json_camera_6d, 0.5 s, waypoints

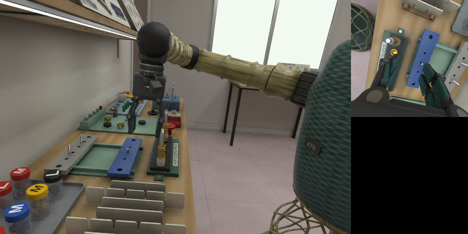R -84 29 587, -14 95 27, -99 -13 -4, 60. Base. Camera 315, 7 -95 -30
{"arm": {"position": [-0.084, 0.029, 0.587], "rotation": [0.005, 0.272, -0.962, -0.990, -0.131, -0.042], "gripper": 0.060}, "base": [0.000, 0.000, 0.000]}

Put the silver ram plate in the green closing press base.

{"arm": {"position": [-0.267, 0.059, 0.587], "rotation": [-0.007, 0.300, -0.954, -0.995, -0.096, -0.023], "gripper": 0.060}, "base": [0.000, 0.000, 0.000]}
